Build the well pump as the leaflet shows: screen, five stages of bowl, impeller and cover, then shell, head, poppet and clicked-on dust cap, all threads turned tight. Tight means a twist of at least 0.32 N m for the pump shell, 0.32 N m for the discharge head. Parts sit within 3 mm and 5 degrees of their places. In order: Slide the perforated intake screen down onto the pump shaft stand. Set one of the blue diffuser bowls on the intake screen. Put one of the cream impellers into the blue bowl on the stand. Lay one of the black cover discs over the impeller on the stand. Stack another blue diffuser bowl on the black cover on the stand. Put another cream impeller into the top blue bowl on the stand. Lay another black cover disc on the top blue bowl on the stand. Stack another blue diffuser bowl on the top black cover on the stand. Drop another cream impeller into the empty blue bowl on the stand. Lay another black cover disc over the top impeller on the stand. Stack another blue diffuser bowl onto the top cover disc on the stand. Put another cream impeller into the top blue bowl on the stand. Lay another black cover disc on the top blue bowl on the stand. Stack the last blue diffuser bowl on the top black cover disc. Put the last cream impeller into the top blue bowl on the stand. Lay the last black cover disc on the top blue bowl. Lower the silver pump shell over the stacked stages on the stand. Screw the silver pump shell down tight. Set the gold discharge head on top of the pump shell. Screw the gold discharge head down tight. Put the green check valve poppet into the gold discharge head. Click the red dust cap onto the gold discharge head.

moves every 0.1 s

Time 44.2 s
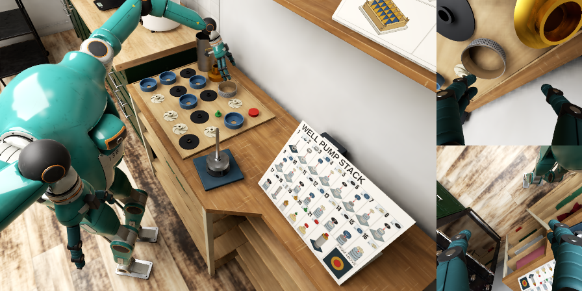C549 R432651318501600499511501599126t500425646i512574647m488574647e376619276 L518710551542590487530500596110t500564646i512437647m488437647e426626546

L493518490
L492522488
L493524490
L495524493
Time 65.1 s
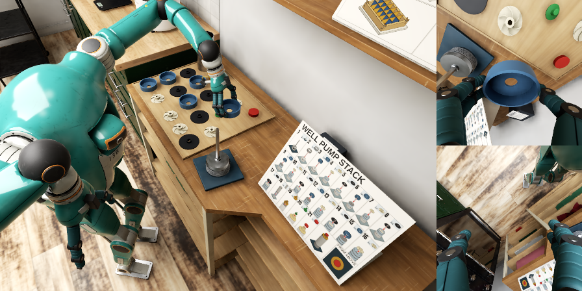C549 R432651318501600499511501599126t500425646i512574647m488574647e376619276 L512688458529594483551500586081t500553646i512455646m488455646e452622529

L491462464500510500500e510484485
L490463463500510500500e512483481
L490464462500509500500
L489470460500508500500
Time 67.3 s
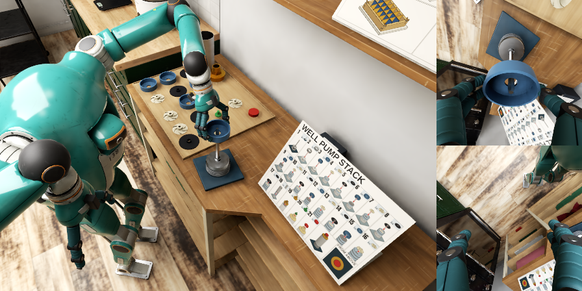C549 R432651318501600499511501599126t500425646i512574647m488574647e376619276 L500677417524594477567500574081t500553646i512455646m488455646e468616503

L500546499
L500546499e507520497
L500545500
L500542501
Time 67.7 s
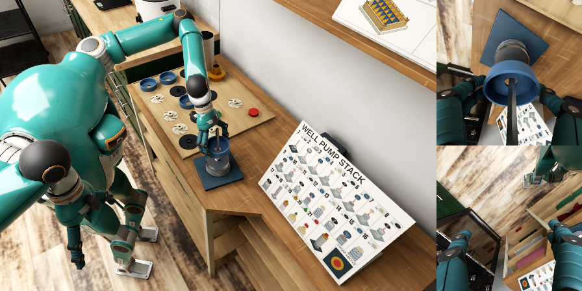C549 R432651318500600499511501599126t500425646i512574647m488574647e376619276 L500700417524594477567501574081t500553646i512455646m488455646e471625502

L500536501
L500528500
L500519500
L500512500
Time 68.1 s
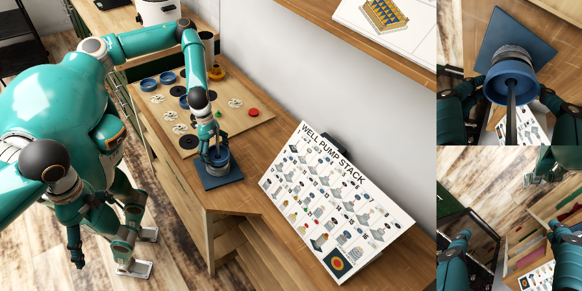C549 R432651318501600499511501599126t500425646i512574647m488574647e376619276 L500710417524594477567501574081t500553646i512455646m488455646e472633501

L500509500
L500504500
L500501500
L500500500
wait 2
L500500500t500492500i500505500m500506500
Lt500501500i500500501m500500501
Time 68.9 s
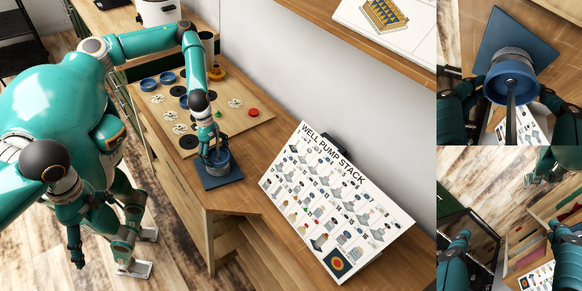C549 R432651318501600499511501599126t500425646i512574647m488574647e376619276 L500712417524594477567501574081t500553646i512455646m488455646e473634501

Lt500502500i500498500m500498500
Lt500503500i500497500m500497500
Lt500503500i500496500m500497500
Lt500506500i500491500m500491500
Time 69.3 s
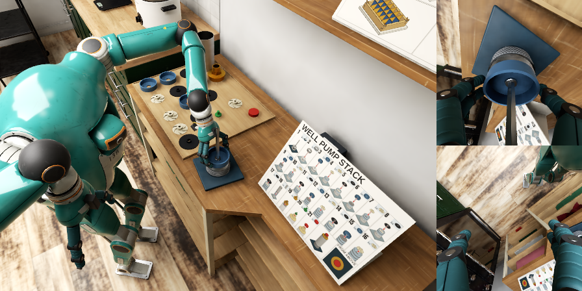C549 R432651318501600499511501599126t500425646i512574647m488574647e376619276 L500712417524594477567501574087t500556646i512452647m488452647e473634501

Lt500503500
Lt500501500
Lt500498500
hold
L500498500
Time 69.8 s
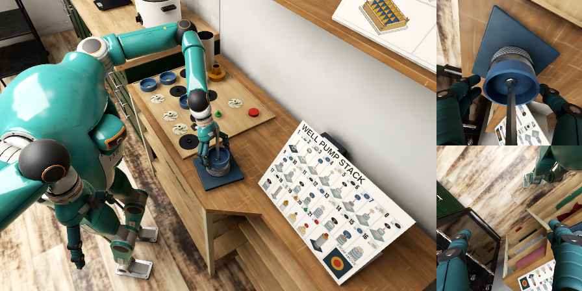C549 R432651318501600499511501599126t500425646i512574647m488574647e376619276 L500712417524594477567501574096t500557646i512444647m488444647e473634501

L500492500
L500487500e499489500
L500483500
L500486500
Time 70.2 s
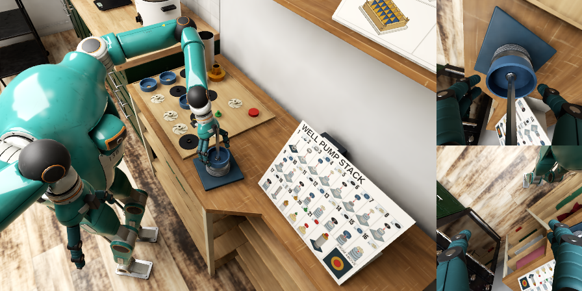C549 R432651318501600499511501599126t500425646i512574647m488574647e376619276 L500707417525594477567501574096t500557646i512444647m488444647e472631501

L500492500
hold
hold
hold
hold
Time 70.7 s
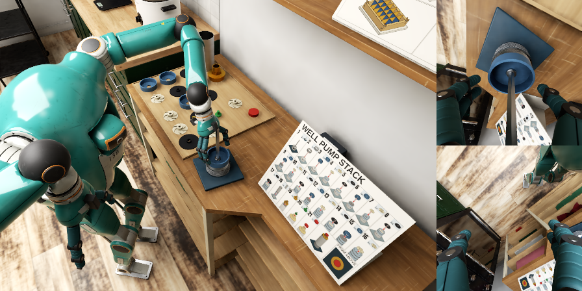C549 R432651318501600499511501599126t500425646i512574647m488574647e376619276 L500705417524594477567501574096t500557646i512444647m488444647e472630501

L495499505t500491500i500508500m500508500
L488497511t500487499i500512500m500511500
L478495522i500512499m500511499
L472495532501498501500t500493498i500512492m500511493
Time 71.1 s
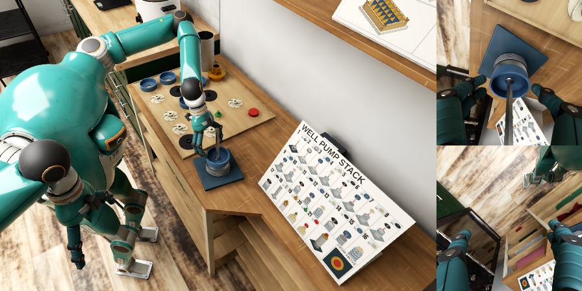C549 R432651318501600499511501599126t500425646i512574647m488574647e376619276 L493704424525594477567501574074t500546645i512455646m488455646e469629507

L480497543502494502500t500497498i500512487m500512488e478490534
L493500550502490503500t500497496i500512486m500512486e475491533
L507503552503486505500t500494493i500511491m500511490e476494530
L515505552503484506500t500489488i500505495m500509494e479497524
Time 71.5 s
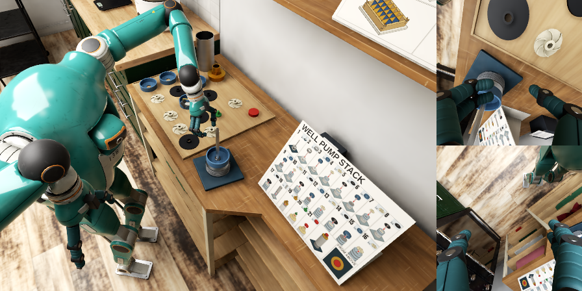C549 R432651318501600499511500599126t500425646i512574647m488574647e376619276 L492704445523596485553501585053t500540639i512471632m488470632e460625521

L520505551503484505500t500489489m500503498e481498520
L520506551503484505500t500492492i500503499m500503499e483499517
L521505551503483505500t500494497i500503500m500502500
L520506551502483506500t500499502i500501500m500501500
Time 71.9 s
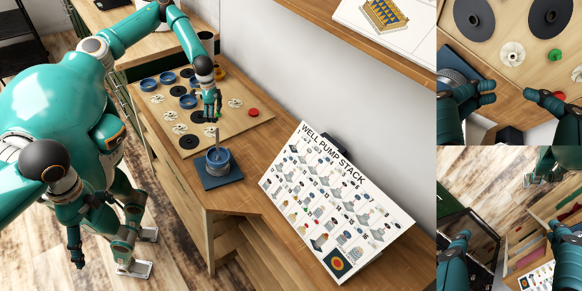C549 R432651318501600499511501599126t500425646i512574647m488574647e376619276 L501707468518598494531501595038t500529630i512474630m488474631e452625529

L521505550502484506500t500504504i500503499m500504499
L521505551502484505500t500501499i500501500m500501500
L520506551501483505500t500497498
L520506551501483506500
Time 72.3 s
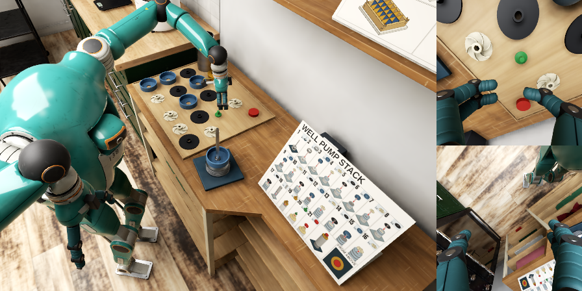C549 R432651318501600499511501599126t500425646i512574647m488574647e376619276 L510709489510599499507501600037t500529630i512475630m488475630e448626533

L520506551500484506500e501502500
L521506551500484505500
L520511548500485505500
L517517542500487504500
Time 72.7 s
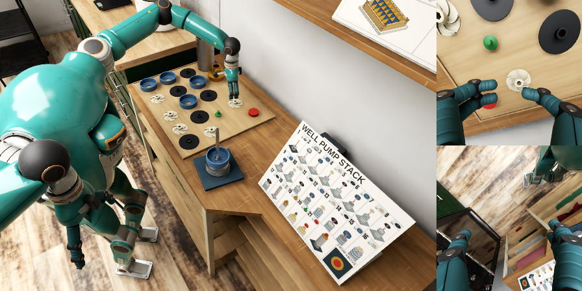C549 R432651318501600499511501599126t500425646i512574647m488574647e376619276 L519713510502600500484501599035t500527630i512475630m488475630e450629532

L510522527500491503500
L504522512
L501514502
L501506500
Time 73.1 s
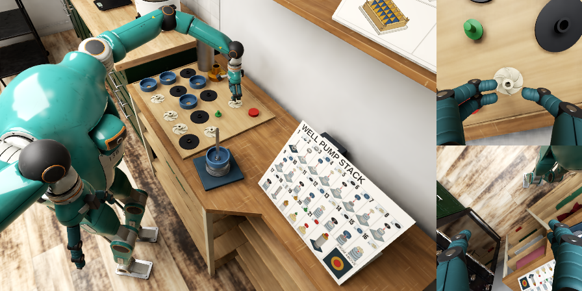C549 R432651318501600499511501599126t500425646i512574647m488574647e376619276 L520720515500600500478500598035t500527630i512475630m488475630e453634530

hold
hold
hold
L502505500
L504510500
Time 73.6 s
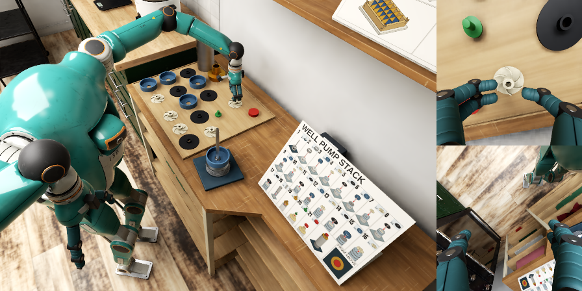C549 R432651318501600499511501599126t500425646i512574647m488574647e376619276 L521721515500600500478500598035t500527630i512475630m488475630e453635530

L505517499
L506521499
L505520499
L502516500
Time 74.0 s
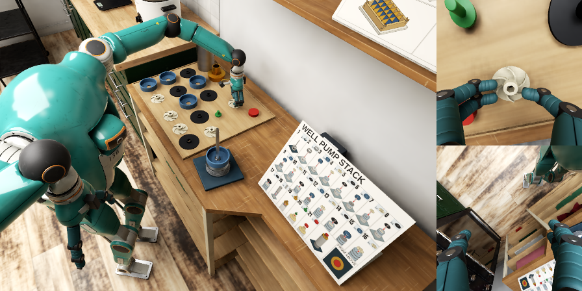C549 R432651318501600499511501599126t500425646i512574647m488574647e376619276 L523730515500600500479500598035t500527630i512475630m488475630e456640527

L500509500
hold
L500501500
hold
L500501500
hold
Lt500499500
hold
Lt500497500i500504500m500504500
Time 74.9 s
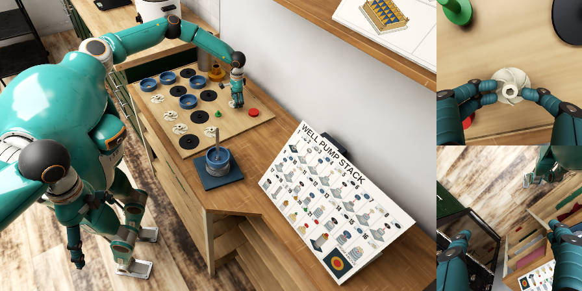C549 R432651318501600499511501599126t500425646i512574647m488574647e376619276 L523731515500600500478500598034t500526629i512475630m488475630e457641526

Lt500496500i500505500m500505500
Lt500496500
Lt500497500i500505500m500505500
Lt500497500i500504500m500505500
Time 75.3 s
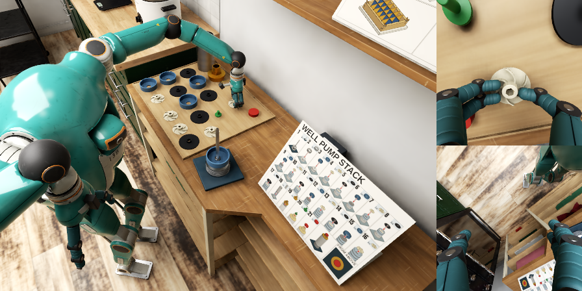C549 R432651318501600499511501599126t500425646i512574647m488574647e376619276 L523731515500600500478500598025t500522629i512480630m488481630e457641526

Li500504500m500505500
Lt500497500i500504500m500505500
Lt500497500i500504500m500505500
Lt500496500i500504500m500505500
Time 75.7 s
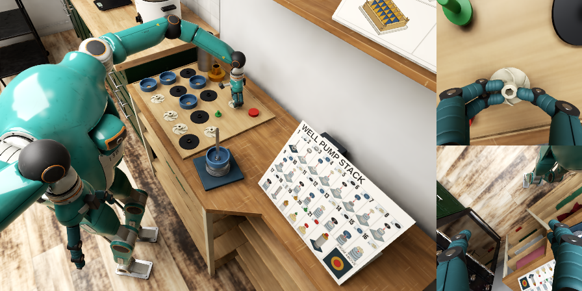C549 R432651318501600499511501599126t500425646i512574647m488574647e376619276 L523731515500600500478500598017t500519629i512484630m488486630e457641526

Lt500501500i500499500m500505500
Lt500500499i500501500m500500499
L500501500t500498499i500502499m500500499
L500500500i500502499
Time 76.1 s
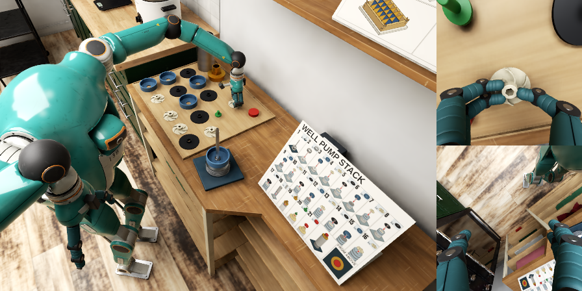C549 R432651318501600499511501599126t500425646i512574647m488574647e376619276 L523731515500600500478500598016t500519629i512485630m488488630e457641527

L500496500i500502500
L500490500m500501500
L500482500m500502500
L500474498i500503499
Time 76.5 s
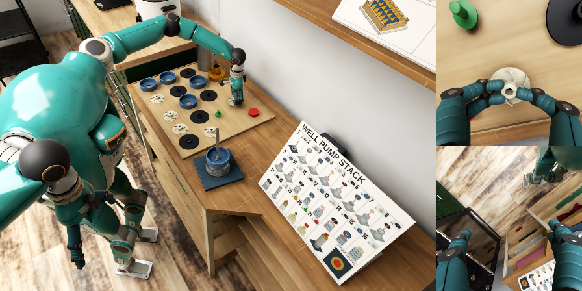C549 R432651318501600499511501599126t500425646i512574647m488574647e376619276 L523726515500600500478500598016t500519629i512485631m488488630e456639527

L498466490500502500500
L496463479500505500500
L493465468500508500500
L491469459500511500500
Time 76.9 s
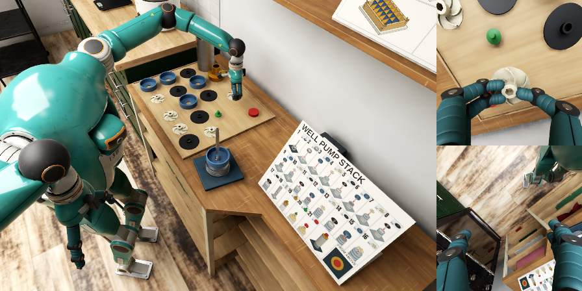C549 R432651318501600499511501599126t500425646i512574647m488574647e376619276 L521711504500600500487500599015t500519629i512485631m488488631e454631529

L490472455500512501500e502483494
L490472454500512501500e505484491
L490472454500511500500e507486490
L490473455500511500500e508488489
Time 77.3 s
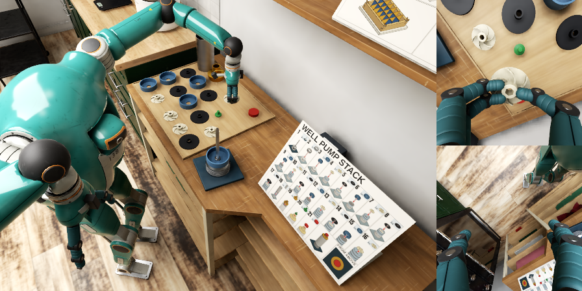C549 R432651318500600499511501599126t500425646i512574647m488574647e376619276 L516699485501600500504500600015t500519629i512485631m488488631e455624526

L490473456500512501500
L491471455500512500500
L490472454500511500500
L490472455500511501500
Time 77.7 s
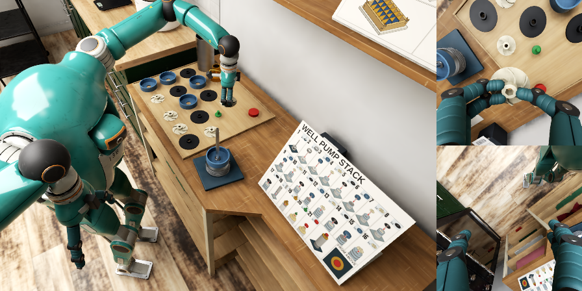C549 R432651318501600499511501599126t500425646i512574647m488574647e376619276 L512687466501600500522499598015t500519629i512485631m488488631e459620520

L490472455499512501500
L490473455499512500500
L490473454500511500500
L490475453500510500500e513486470
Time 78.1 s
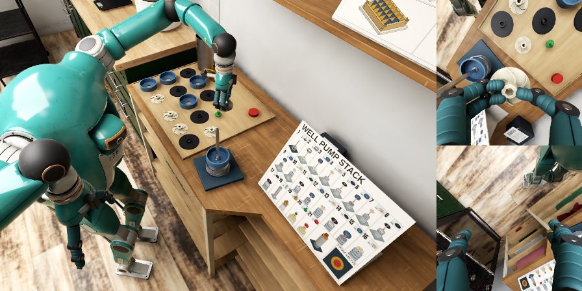C549 R432651318501600499511501599126t500425646i512574647m488574647e376619276 L508676449500600500536500593015t500519629i512485631m488488631e464615509

L490480451500509500500e513487466
L489485451500507501500
L489490453499504500500
L491498458500502500500
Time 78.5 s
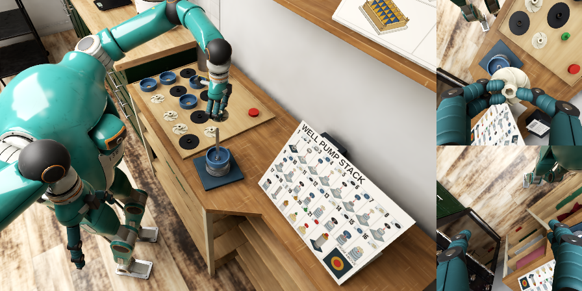C549 R432651318501600499511501599126t500425646i512574647m488574647e376619276 L502670426500600500546500589015t500519629i512485631m488488631e469611495

L494500468500501500500
L496501478
L498501490
L499501497
